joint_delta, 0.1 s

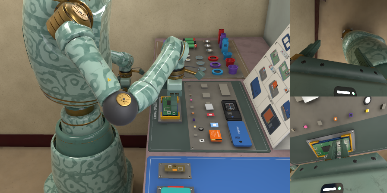R joints 52 47 -54 124 112 -133 -67, 400 -215 836, -1 -1 -100, 0 -100 1, 12. L joints -31 12 4 113 37 -85 26, 169 309 570, -1 -1 -100, 1 -100 1, 110. Torso joints 266. Base. Camera 366 -1147 1433, -6 86 -51, 100 5 -4

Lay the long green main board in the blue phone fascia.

R491498502498490503494497 B500500500
